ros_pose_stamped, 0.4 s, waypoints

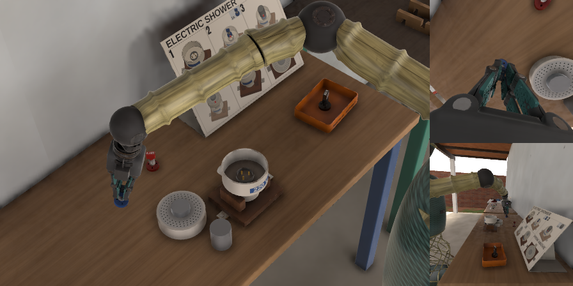R 758 346 121, 18 13 -98, -76 -61 -22, 11. Camera -162 826 1388, 51 -43 -75, -69 -72 -5
pose: {position: {x: 0.7582, y: 0.3465, z: 0.1213}, orientation: {x: -0.894, y: 0.433, z: -0.053, w: 0.098}}
gripper: {position: 0.0113}

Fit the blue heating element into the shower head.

pose: {position: {x: 0.7145, y: 0.2812, z: 0.2033}, orientation: {x: -0.810, y: 0.516, z: -0.094, w: 0.263}}
gripper: {position: 0.0003}
